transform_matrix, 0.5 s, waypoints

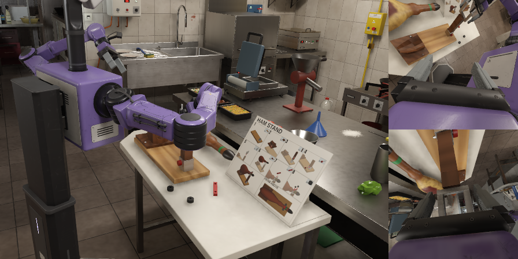R 415 -217 268, 20 68 -71, -96 29 1, 94. L 339 177 425, 7 -73 -68, -81 -44 40, 94. Base. Camera -549 -1149 774, 68 63 -38, 70 -72 4
right matrix: -0.210 -0.958 0.195 0.415 -0.679 0.286 0.676 -0.217 -0.703 0.009 -0.711 0.268; gripper: 0.094
left matrix: 0.589 -0.805 0.068 0.339 -0.520 -0.442 -0.731 0.177 0.618 0.395 -0.679 0.425; gripper: 0.094
base: 0.000 0.000 0.000

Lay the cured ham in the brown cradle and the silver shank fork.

right matrix: -0.211 -0.958 0.193 0.409 -0.680 0.286 0.675 -0.236 -0.702 0.011 -0.712 0.290
left matrix: 0.589 -0.805 0.068 0.339 -0.520 -0.442 -0.731 0.177 0.619 0.395 -0.679 0.425
